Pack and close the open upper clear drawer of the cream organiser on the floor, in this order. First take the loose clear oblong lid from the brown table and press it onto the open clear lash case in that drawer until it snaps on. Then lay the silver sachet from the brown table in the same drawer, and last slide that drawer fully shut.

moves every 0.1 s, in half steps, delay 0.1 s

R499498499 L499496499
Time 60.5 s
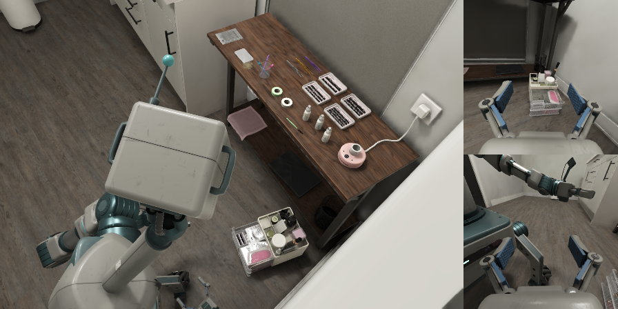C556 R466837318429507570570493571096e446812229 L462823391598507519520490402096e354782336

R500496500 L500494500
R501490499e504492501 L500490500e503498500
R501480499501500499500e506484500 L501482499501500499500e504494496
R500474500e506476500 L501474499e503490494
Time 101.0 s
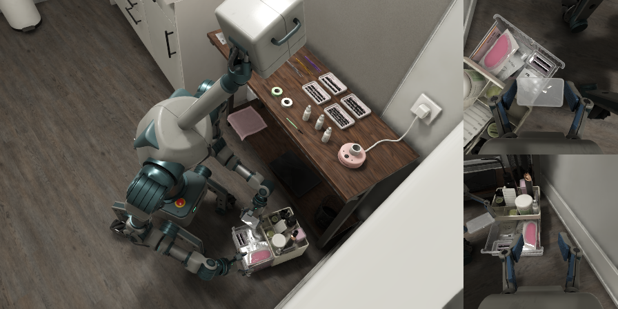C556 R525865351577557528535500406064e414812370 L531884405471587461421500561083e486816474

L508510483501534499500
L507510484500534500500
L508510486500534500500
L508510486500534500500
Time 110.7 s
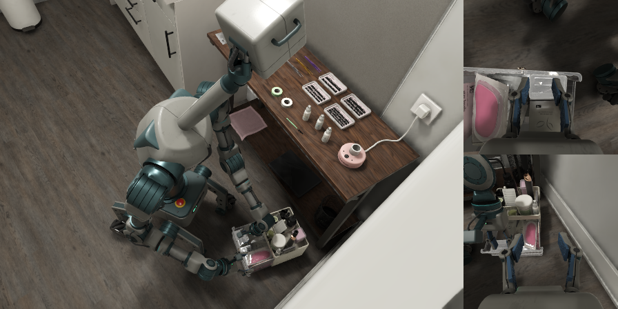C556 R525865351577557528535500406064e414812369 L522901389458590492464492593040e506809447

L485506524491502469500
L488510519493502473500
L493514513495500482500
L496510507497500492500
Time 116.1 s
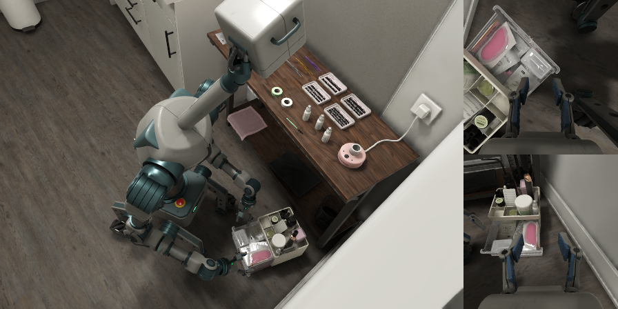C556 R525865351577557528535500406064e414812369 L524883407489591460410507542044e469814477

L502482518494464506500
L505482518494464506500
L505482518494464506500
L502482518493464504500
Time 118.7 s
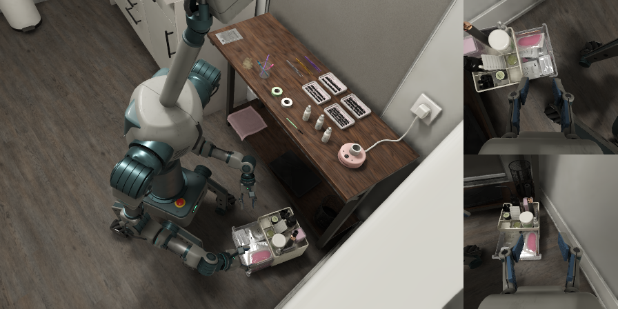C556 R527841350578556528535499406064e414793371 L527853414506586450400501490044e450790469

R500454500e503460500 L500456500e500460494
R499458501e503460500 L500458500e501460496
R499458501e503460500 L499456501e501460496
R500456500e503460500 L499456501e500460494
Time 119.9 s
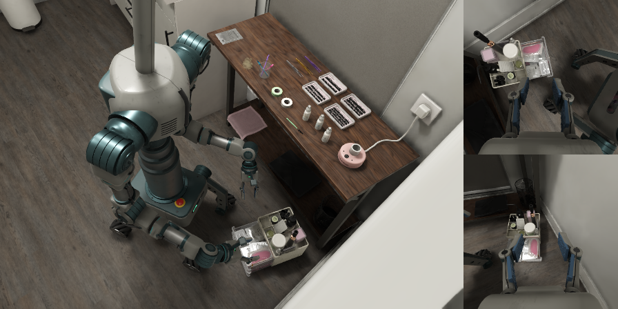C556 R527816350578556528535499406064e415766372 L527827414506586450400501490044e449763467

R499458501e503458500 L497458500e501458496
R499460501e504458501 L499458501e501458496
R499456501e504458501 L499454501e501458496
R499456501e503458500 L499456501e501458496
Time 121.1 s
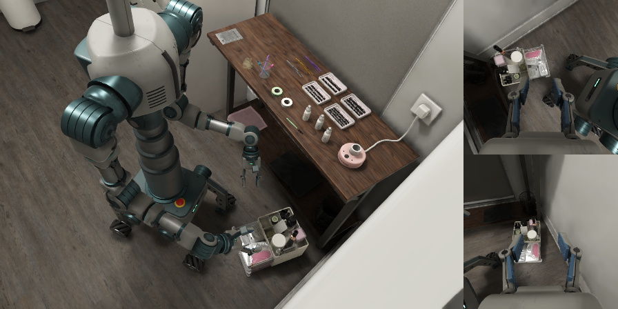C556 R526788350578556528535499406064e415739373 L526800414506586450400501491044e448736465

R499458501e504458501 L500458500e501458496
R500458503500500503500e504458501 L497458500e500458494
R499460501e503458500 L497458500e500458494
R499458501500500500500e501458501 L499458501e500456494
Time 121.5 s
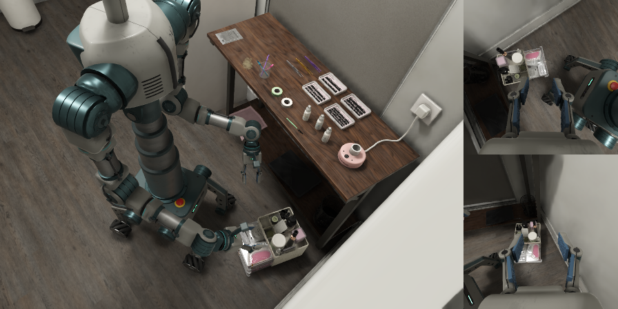C556 R526780350577557528535499406064e416730373 L526791415505586450400500491044e448727464

R496458501e503458503 L499458501e500456494
R497458503e503458503 L499458501e500456494
R499462501e504458501 L499464501e503456494
R499470501e506462500 L499472501e503460494
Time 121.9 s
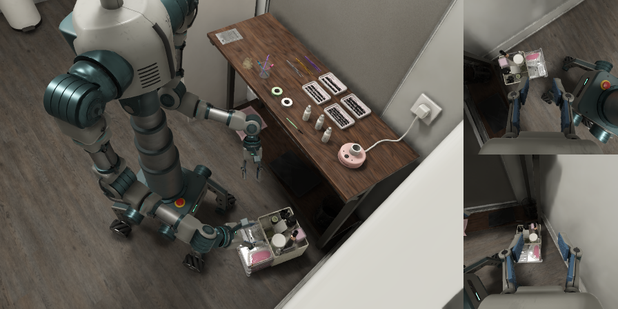C556 R525772351577557528535500406064e416721374 L526783415505586450400500491044e448718462

R499478501e506472500 L499476501e501472493
R499484501e504484501 L499484501e500484492
Re503494503 L499490501e500492492
hold
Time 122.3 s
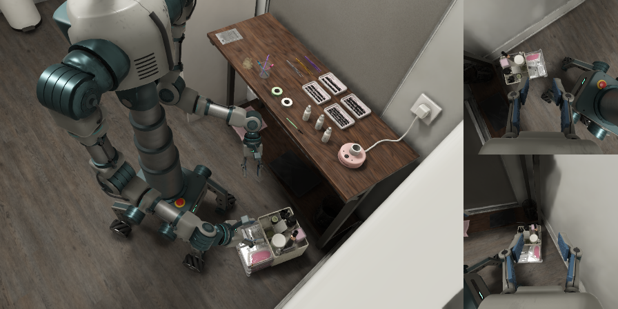C556 R525767351577557528535500406064e416715374 L525779415505586450400500491044e448711461

hold
L499492510500498500500e499504510
L496486518e493506524
L493478533499494499500e487508545
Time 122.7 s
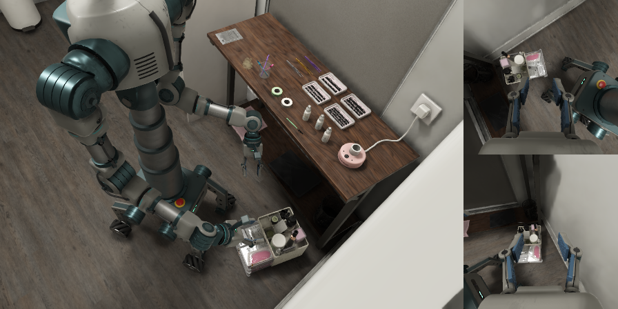C556 R525767351577557528535500406064e416715374 L525778415505586450400500490044e448711461

L491470547497492500500e481510568
L485462567496490499500e476508588
L481454579496488499500e464500580
L480446587494488500500
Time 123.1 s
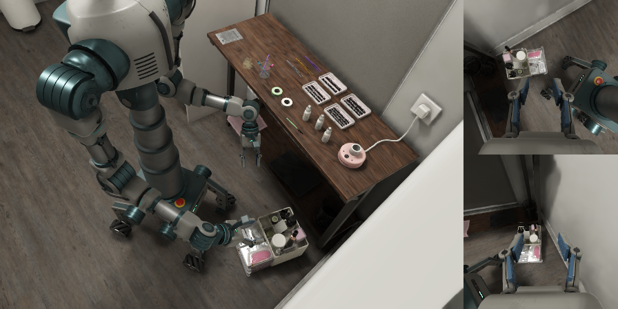C556 R525767351577557528535500406064e416715374 L524772425508586449401500485044e443713475

L480444589494486500500
L479446594496486499500
L479446594496484499500
L477446595497484500500
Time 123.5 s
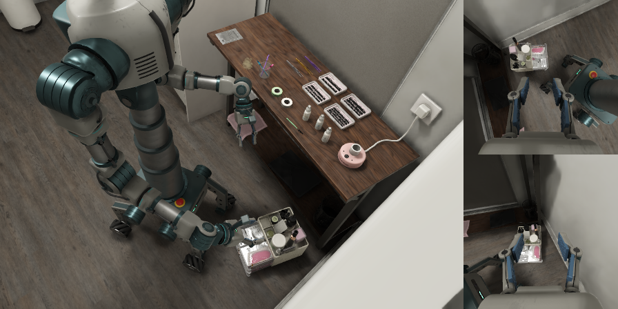C556 R525767351577557528535500406064e417715374 L520763441513584448403500476044e433710486

L477448595497484500500
L476450597500482500500
L473450597500480500500
L470450597501480501500
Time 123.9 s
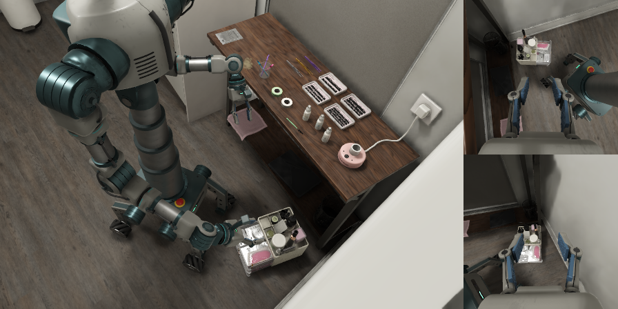C556 R525767351577557528535500406064e417715374 L515751464521583449407500463044e424706493

L470452597501478501500
L469454598503478503500
L468454597503476503500
L468454597503476503500
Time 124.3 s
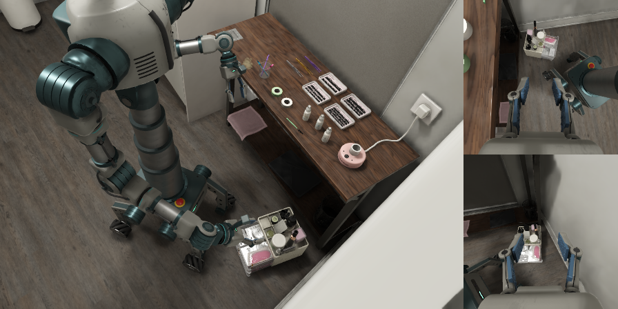C556 R525767351577557528535500406064e417715374 L509741485527584453414499449044e415700500

L466456598503476503500
L469456601506476503500e476478519
L470458602506476503500e482482519
L475464601503478503500
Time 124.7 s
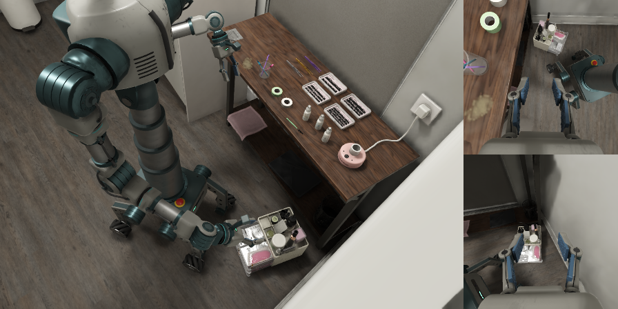C556 R525767351577557528535499406064e417715374 L502732506533586461424499435044e409695504

L478468604503478503500
L482472608504478501500
L486476609504480501500
L493482608503482503500
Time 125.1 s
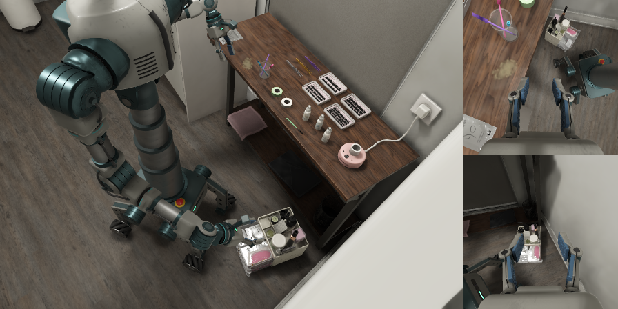C556 R525767351577557528535499406064e417715374 L498725528537587468436500423044e407691511

L499488608503482503500
L502492610503482503500
L503494609503482503500
L504496605504484501500
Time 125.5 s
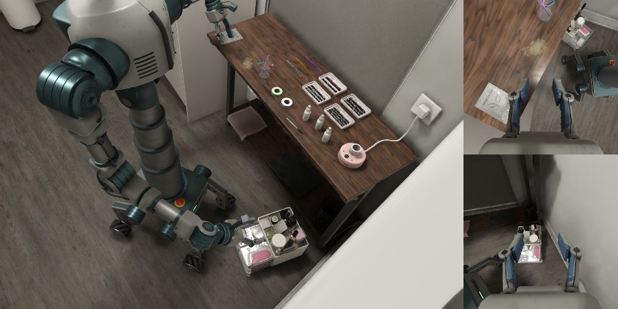C556 R525767351577557528535499406064e417715374 L498723551539588474446499416044e411688522

L506496598504486501500
L504496582503488503500
L502496564503490503500
L501498542504492501500
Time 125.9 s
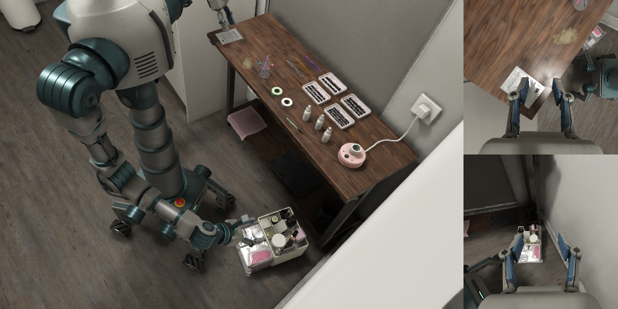C556 R525767351577557528535499406064e417715374 L499723570540589479454499411044e417685533

L499498524
L499496510
hold
hold
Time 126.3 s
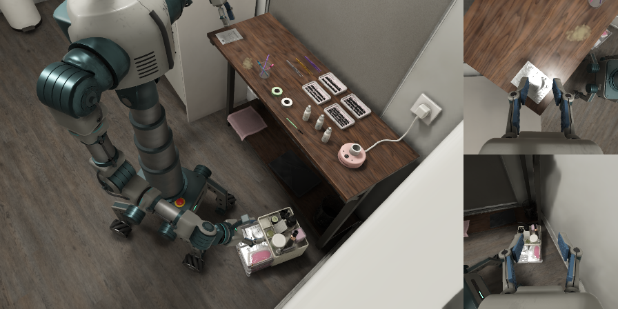C556 R525767351577557528535499406064e417715374 L499723579540590482458500409044e420684535

hold
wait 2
L497498497
hold
hold
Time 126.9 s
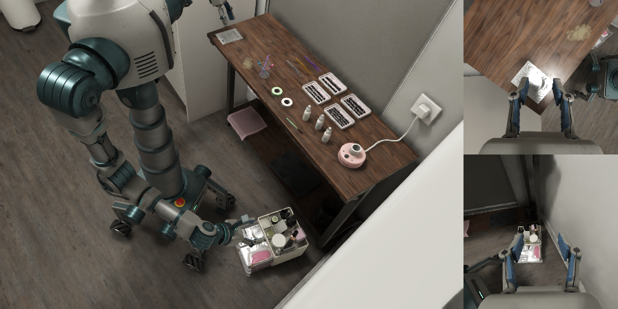C556 R525767351577557528535499406064e417715374 L499723578540590482458500409044e419684535

hold
L500502500
L503510506
L507524513
L510536518
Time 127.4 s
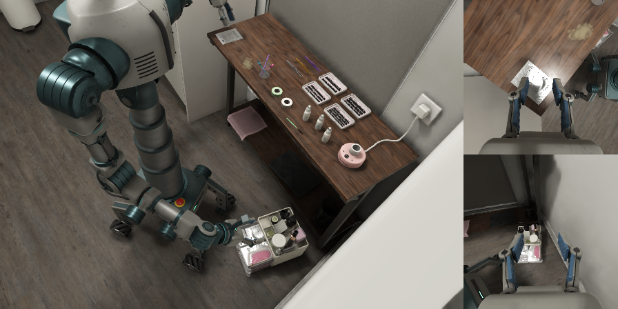C556 R525767351577557528535499406064e417715374 L500725579540590482458500409044e420685535

L509542520
L507544518
L504542513
L503536506
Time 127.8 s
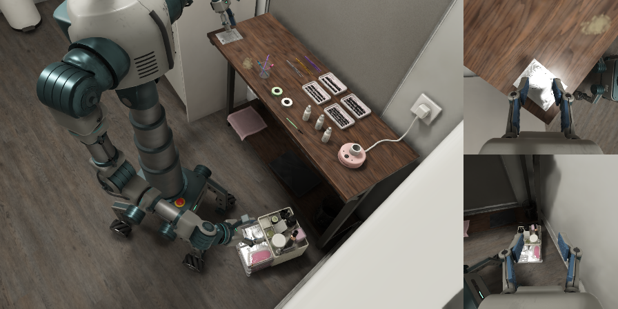C556 R525767351577557528535499406064e417715374 L502735584540590482458500409044e424686536

L501526501
L500516500
L499506499500498500500
hold
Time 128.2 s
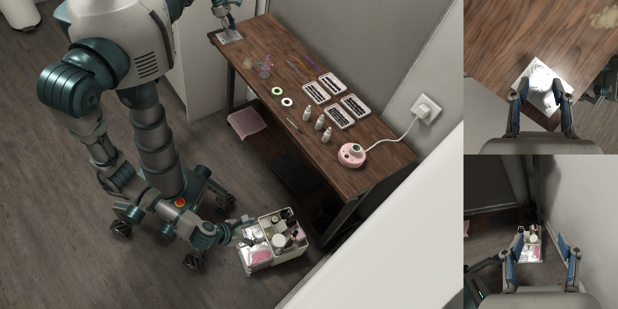C556 R525767351577557528535499406064e417715374 L502741584540590482458500409044e427688536

hold
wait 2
L499500499
L499502499
L499506499
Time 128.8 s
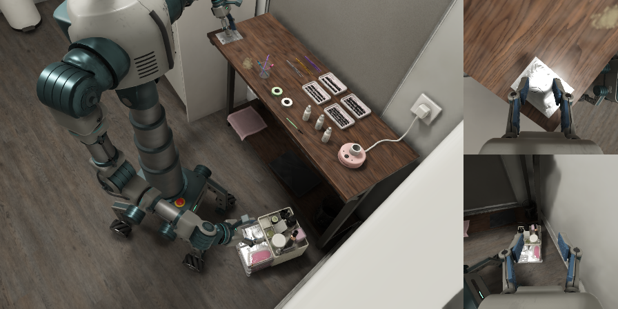C556 R525767351577557528535499406064e417715374 L502741584540590482459500409044e427689536

L497506500
L497506500
L499506499
L499508499
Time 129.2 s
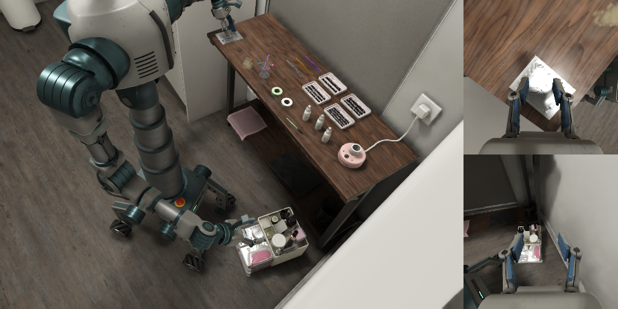C556 R525767351577557528535499406064e417715374 L502743584540590482459500409044e427689535

L499508499
L499496499
hold
hold
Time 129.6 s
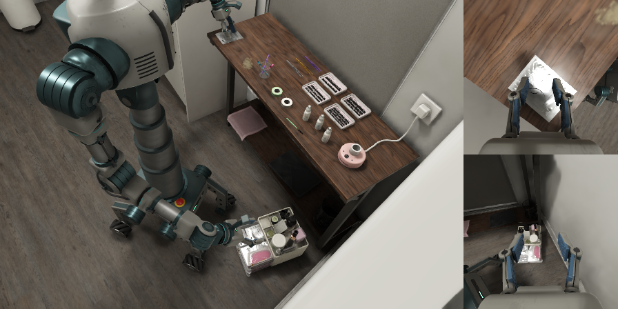C556 R525767351577557528535499406064e417715374 L502744584540590482459500409044e427689535

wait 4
L499498499
hold
L499500499
hold
L497500497
L493502493
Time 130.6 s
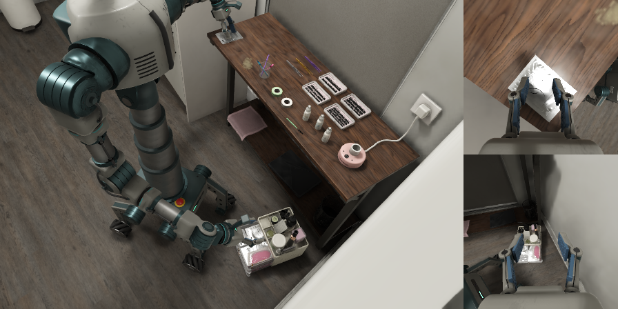C556 R525767351577557528535499406064e417715374 L502744584540590482459500409044e427689535

L486502489500498500500
L477500483
L473500479500496500500
L470500476
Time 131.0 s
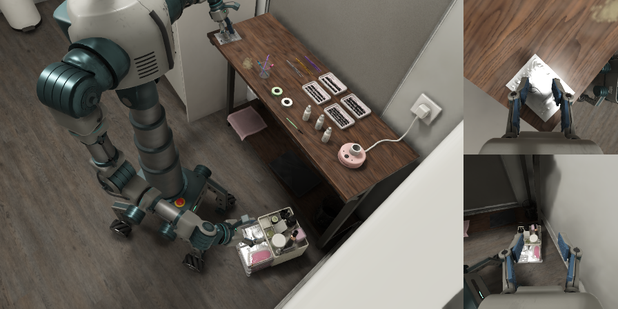C556 R525767351577557528535499406064e417715374 L499744582540590483460500408044e425690533

L470500476500496500500
L471502478
L474502478499498501500
L477500481499498501500
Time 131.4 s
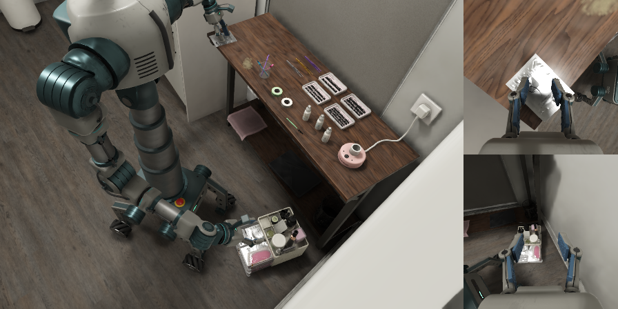C556 R525767351577557528535499406064e417715374 L494744578541590484462501407044e419690528

L481502485499498501500
hold
hold
hold
